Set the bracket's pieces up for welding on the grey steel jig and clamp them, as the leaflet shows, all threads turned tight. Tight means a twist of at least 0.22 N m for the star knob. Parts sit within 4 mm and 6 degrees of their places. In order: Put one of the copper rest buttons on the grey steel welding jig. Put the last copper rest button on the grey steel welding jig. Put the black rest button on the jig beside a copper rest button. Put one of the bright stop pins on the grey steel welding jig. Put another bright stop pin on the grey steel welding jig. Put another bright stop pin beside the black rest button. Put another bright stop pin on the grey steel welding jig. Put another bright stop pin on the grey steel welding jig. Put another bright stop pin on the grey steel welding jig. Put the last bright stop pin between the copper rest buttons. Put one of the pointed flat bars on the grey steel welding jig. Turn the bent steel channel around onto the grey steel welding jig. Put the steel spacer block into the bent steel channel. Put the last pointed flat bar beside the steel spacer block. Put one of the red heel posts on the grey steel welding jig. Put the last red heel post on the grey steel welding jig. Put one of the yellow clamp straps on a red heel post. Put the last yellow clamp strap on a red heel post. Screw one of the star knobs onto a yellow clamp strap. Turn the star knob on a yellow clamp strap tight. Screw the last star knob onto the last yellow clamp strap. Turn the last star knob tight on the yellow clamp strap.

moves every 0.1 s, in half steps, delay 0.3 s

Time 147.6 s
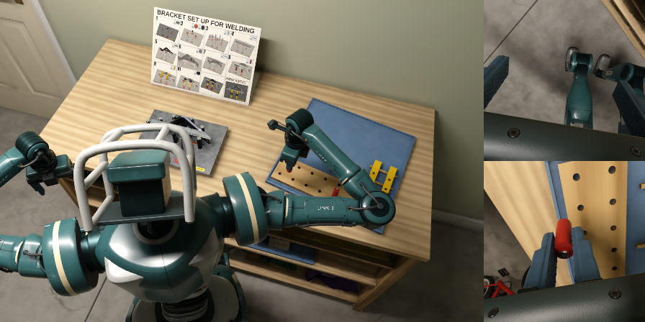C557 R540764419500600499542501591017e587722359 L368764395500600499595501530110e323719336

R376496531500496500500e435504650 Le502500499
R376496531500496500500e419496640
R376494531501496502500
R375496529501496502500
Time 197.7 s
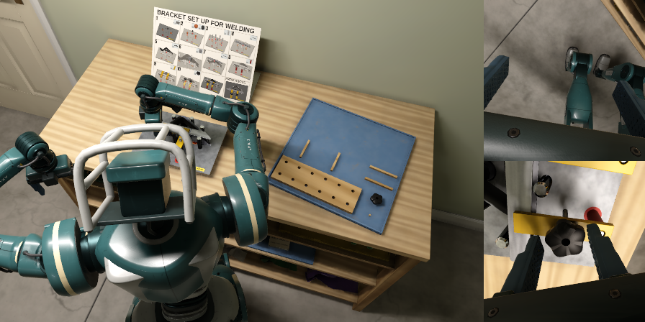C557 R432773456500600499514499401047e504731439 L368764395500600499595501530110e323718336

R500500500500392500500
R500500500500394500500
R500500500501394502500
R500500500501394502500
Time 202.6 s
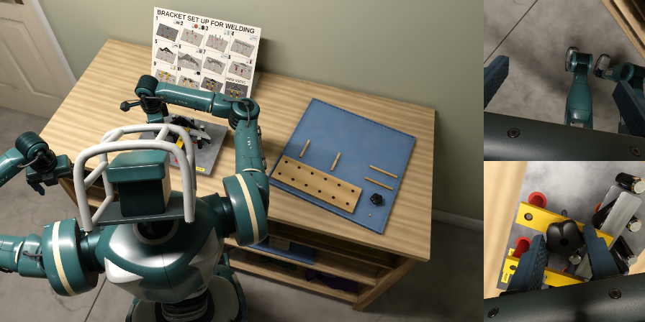C557 R432773456500600499476501597039e505727439 L368764395500600499595501530110e323718336

R501500502500608500500
R501500502500606500500
R501500502500606500500
R501500502500608500500
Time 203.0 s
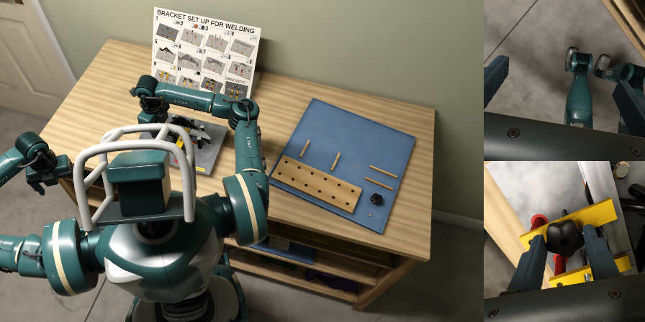C557 R433773456500600499554500584039e505728439 L368764395500600499595501530110e323718336

R501500502500608500500
R501500502500606500500
R501500502500606500500
R501500502500608500500
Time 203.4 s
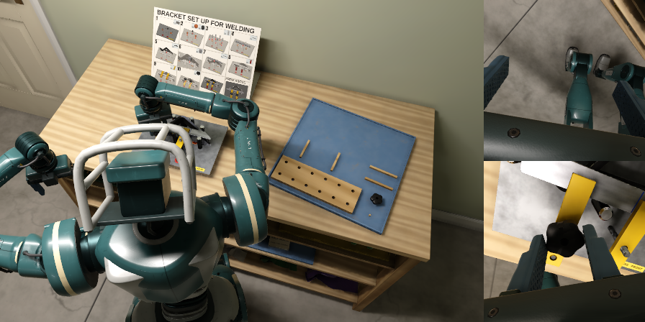C557 R433773456500600499598500520039e505728439 L368764395500600499595501530110e323718336

R501500502500608500500
R501500502500606500500
R501500502500606500500
R501500502500600500500
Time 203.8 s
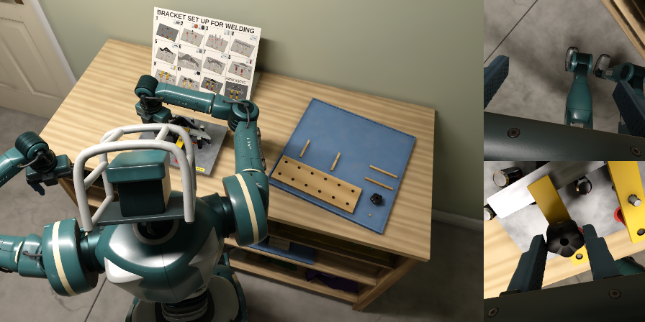C557 R432773456500600499582499443039e505729439 L368764395500600499595501530110e323718336

R501500502500562500500
R501500502500522500500
hold
hold
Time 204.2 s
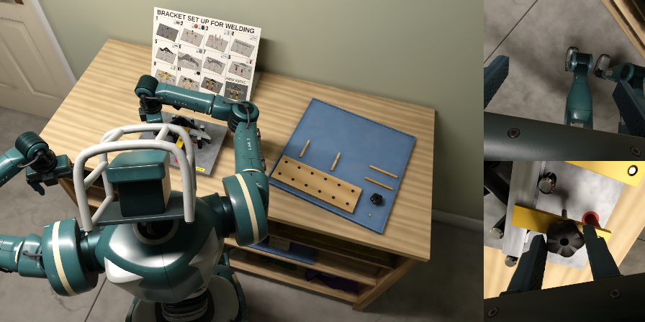C557 R432773456500600499517499402039e504730439 L368764395500600499595501530110e323718336

R501500502500500500510
R501500502500498500508
hold
hold
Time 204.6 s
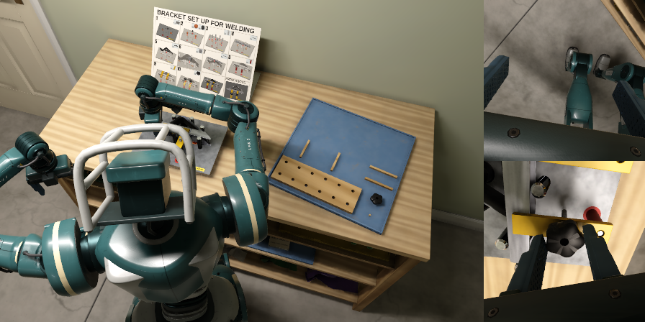C557 R432773456500600499507499400039e504730439 L368764395500600499595501530110e323718336

R500500500500492500500
R500500500500456500500
R500500500500416500500
R500500500500398500500
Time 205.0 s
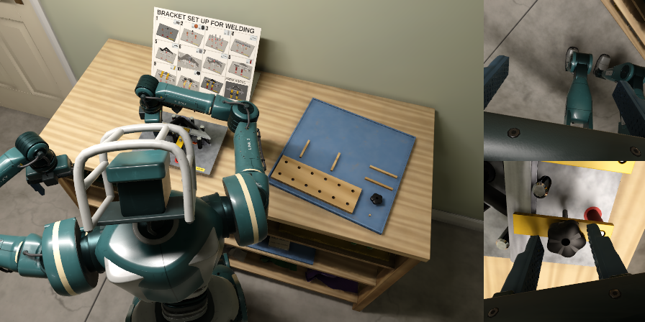C557 R433773456500600499508499400047e504730439 L368764395500600499595501530110e323718336

R500500500500394500500
R500500500501392502500
R500500500501394502500
R500500500500394500500
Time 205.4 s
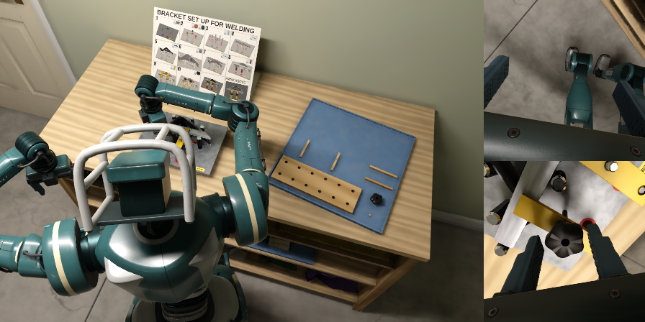C557 R433773456500600499557499418047e504730439 L368764395500600499595501530110e323718336

R500500500500394500500
R499500498500392500500
R502500499500392500500
R500500500500394500500
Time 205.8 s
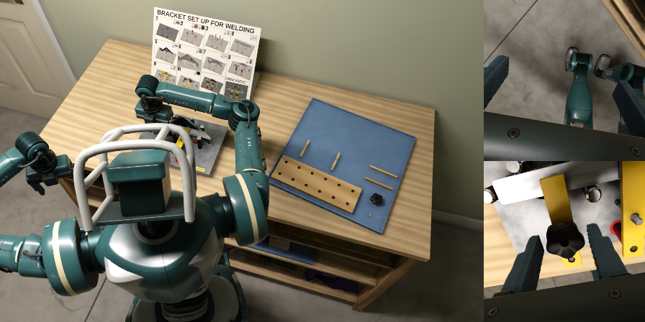C557 R433773456500600499599500484047e505729439 L368764395500600499595501530110e323718336

R500500500500394500500
R500500500500394500500
R500498500501394502500
R500498500501394502500
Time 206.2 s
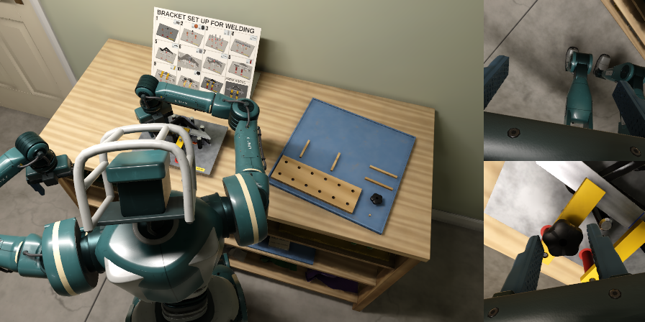C557 R433773456501600499580500560047e505728439 L368764395500600499595501530110e323718336

R500500500500394500500
R500500500500394500500
R500500500500392500500
R500500500500394500500
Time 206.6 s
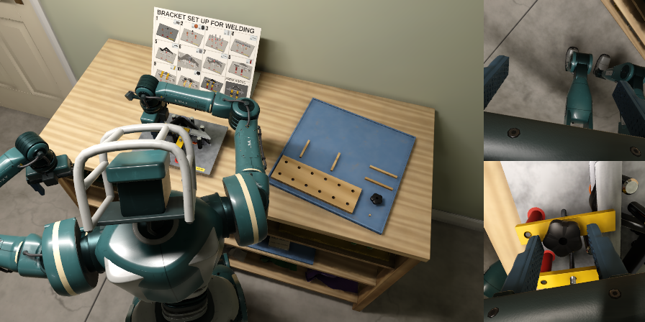C557 R433773456500600499511501599047e505727439 L368764395500600499595501530110e323718336

R500500500500394500500
R500500500500394500500
R500500500500394500500
R500500500500394500500
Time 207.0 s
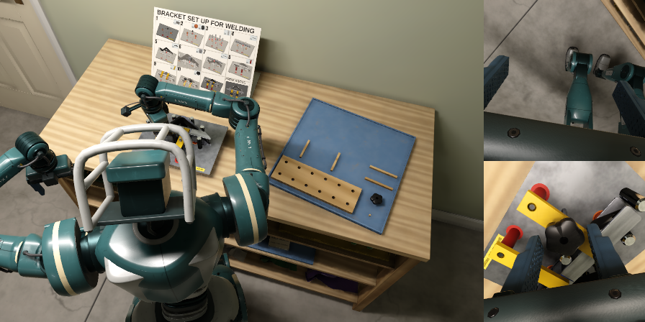C557 R433773456501600499436501577047e505726439 L368764395500600499595501530110e323718336

R500500500500394500500
R500500500500394500500
R500500500500392500500
R500500500500392500500
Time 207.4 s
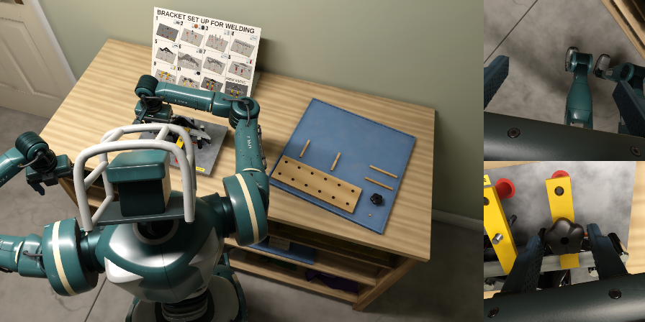C557 R433773456500600500400500507047e505726439 L368764395500600499595501530110e323718336

R500500500500402500500
R500500500500438500500
hold
hold
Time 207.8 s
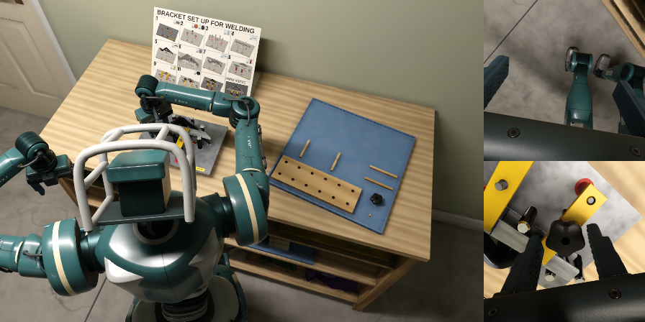C557 R433773456500600500426500433047e505726439 L368764395500600499595501530110e323718336

hold
R500500500500500500460
R500500500500500500460
R500500500500500500460
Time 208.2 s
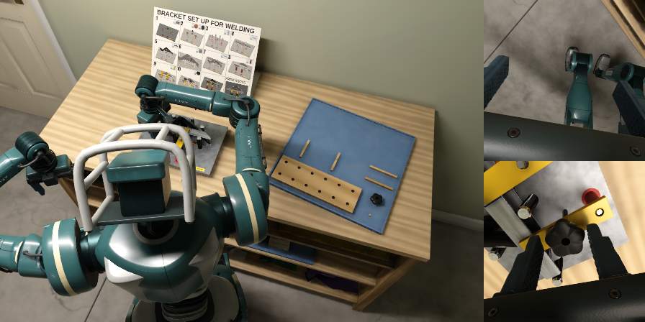C557 R433773456500600500447500415047e505726439 L368764395500600499595501530110e323718336

R501500502500500500490
R501500502500524500490
R501500502500568500490
R501500502500598500500
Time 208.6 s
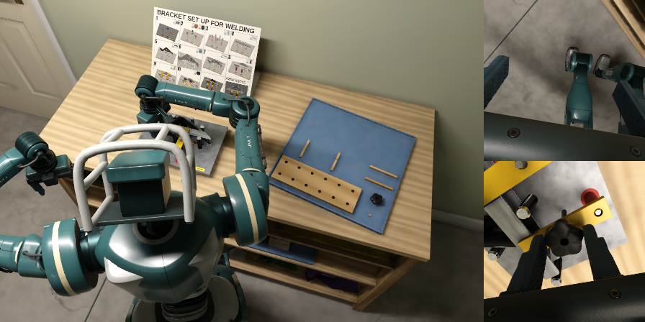C557 R433773455500600499447500415039e505726439 L368764395500600499595501530110e323718336

R501500502500606500500
R501500502500608500500
R501500502500608500500
R501500502499608498500
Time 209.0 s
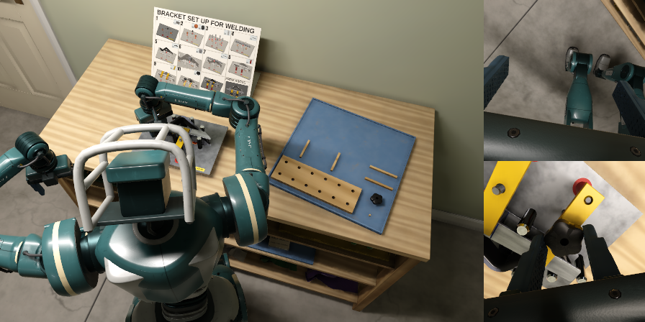C557 R433773455500600499412500453039e505726439 L368764395500600499595501530110e323718336

R501500502499608498500
R501500502500608500500
R502500501500608500500
R502500501499608498500
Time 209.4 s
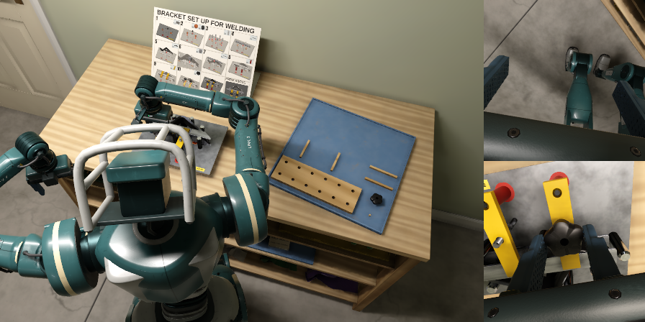C557 R432773455500600499405500531039e505726439 L368764395500600499595501530110e323718336

R502500501499608498500
R502500501499608498500
R502500501499608498500
R502500501499608498500
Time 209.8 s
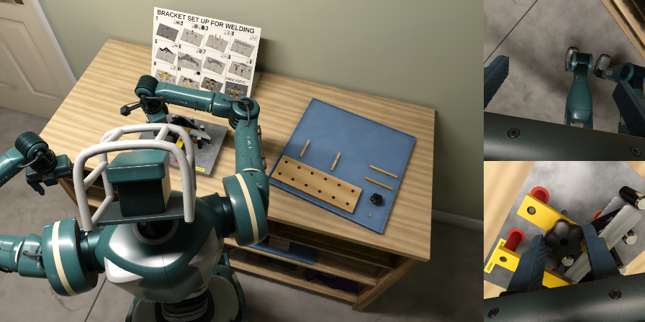C557 R432773455500600500457500590039e505727439 L368764395500600499595501530110e323718336

R502500501498608499500
R502500501498608501500
R502500501498608501500
R502500501498608501500
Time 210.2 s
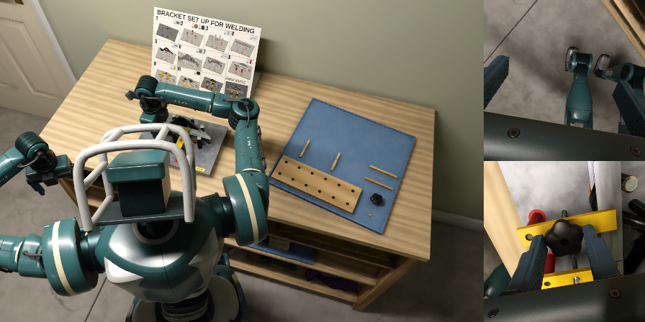C557 R432773456500600500536500593039e505727439 L368764395500600499595501530110e323718336

R501500502498606501500
R501500502500608500500
R501500502500608500500
R501500502500608500500
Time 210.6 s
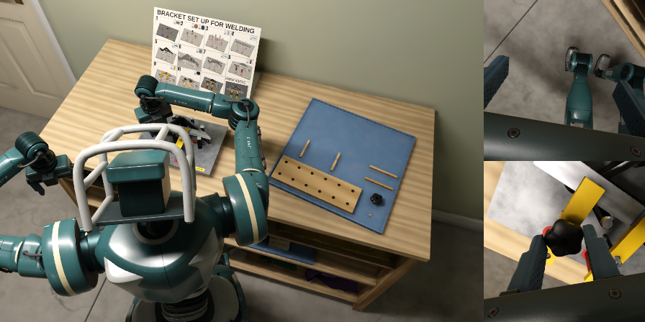C557 R432773456500600500592500539039e505728439 L368764395500600499595501530110e323718336

R501500502500606500500
R501500502500606500500
R501500502500608500500
R501500502500608500500
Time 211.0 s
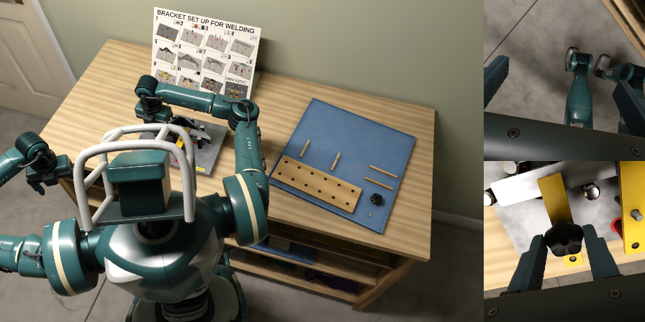C557 R433773456500600499592499460039e505728439 L368764395500600499595501530110e323718336

R501500502500606500500
R501500502500582500500
R501500502500540500500
hold
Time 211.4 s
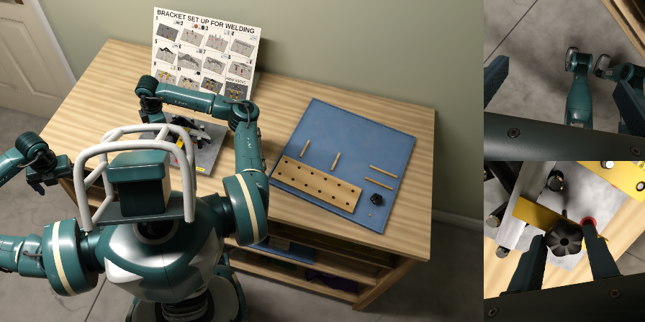C557 R433773456500600499535499406039e505729439 L368764395500600499595501530110e323718336

R501500502500502500500
hold
hold
R501500502500498500510
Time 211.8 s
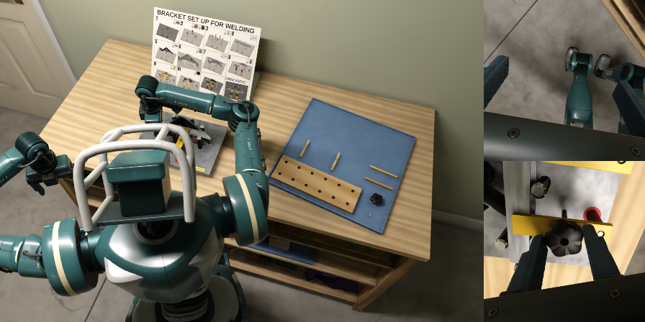C557 R433773456500600500508500400039e505730439 L368764395500600499595501530110e323718336

R501500502500498500508
hold
R500500500500500500500
R500500500500476500500
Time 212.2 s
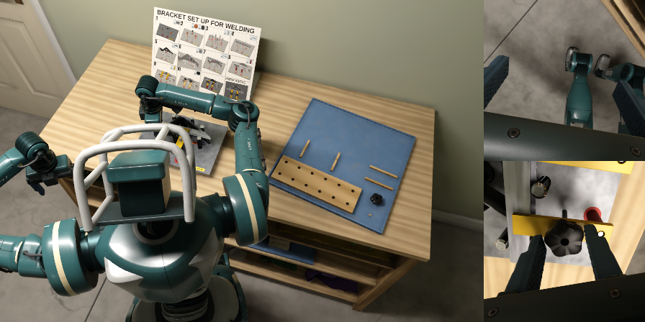C557 R433773456500600500508500400046e505730439 L368764395500600499595501530110e323718336

R500500500500434500500
R500500500500404500500
R499500498500394500500
R500500500500394500500
